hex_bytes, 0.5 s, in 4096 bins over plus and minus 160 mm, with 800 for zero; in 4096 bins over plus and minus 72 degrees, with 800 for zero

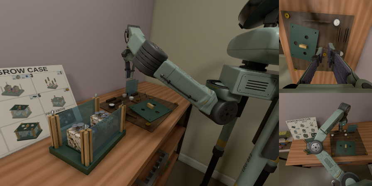R -41 178 790, 0 100 -1, -87 1 50, 13. Base. Camera 395, 4 34 94, 99 -11 0

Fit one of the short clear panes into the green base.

267A6E8677FE7FA82FE43800800800
